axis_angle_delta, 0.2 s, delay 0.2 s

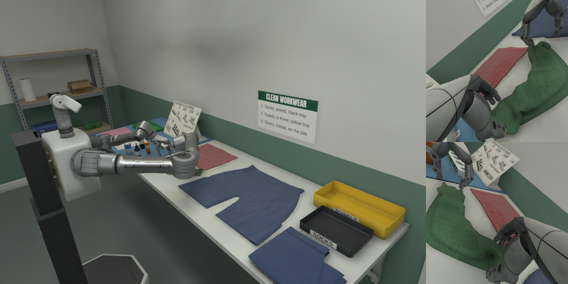R 655 -101 58, 0 0 -100, 86 51 0, 58, tips 13 14 134, 25 88 135, 7 88 135, -11 89 132. L 639 173 59, 1 0 -100, -92 40 -1, 51, tips 13 -18 134, 25 -84 135, 7 -84 135, -11 -84 131. Base. Camera -167 -1429 851, 56 73 -38, 78 -63 -6

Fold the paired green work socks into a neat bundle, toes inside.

right position: 0.0 -0.2 0.3; rotation: -0.22 0.91 0.35 0.1; gripper: 5.9; thumb: 0.0 -0.1 -0.1; index: 0.0 0.0 0.0; middle: 0.0 0.0 0.0; ring: 0.0 0.0 0.0
left position: 0.0 0.0 0.2; rotation: 0.02 0.18 -0.98 1.0; gripper: 5.1; thumb: 0.0 -0.1 0.0; index: 0.0 0.0 0.0; middle: 0.0 0.0 0.0; ring: 0.0 0.0 0.0
base: 0.0 0.0 0.0
